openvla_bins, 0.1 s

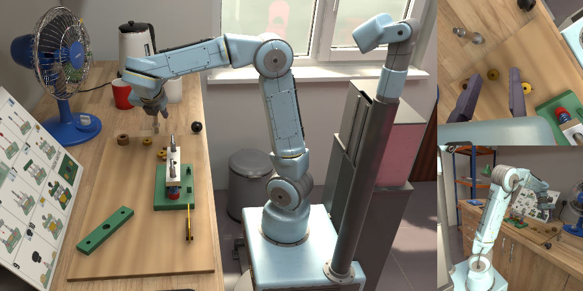R -161 -92 1124, 16 45 88, 94 19 -27, 41. Base. Camera 664, 1 -84 -54

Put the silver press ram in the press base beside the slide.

126 126 137 138 111 114 146 128 128 128
